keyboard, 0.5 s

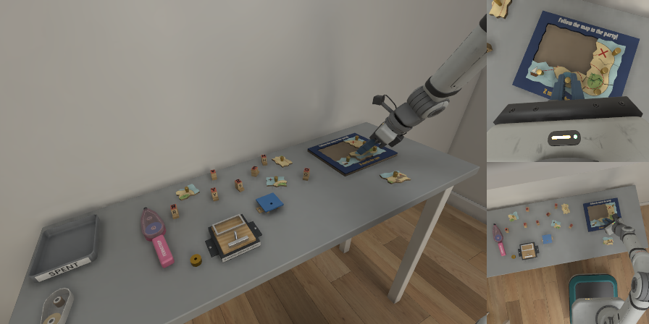R 356 427 697, -44 81 38, 66 0 75, 11. Camera 465, -5 53 84, 100 9 0

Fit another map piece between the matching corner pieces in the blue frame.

> f7 s1 x11
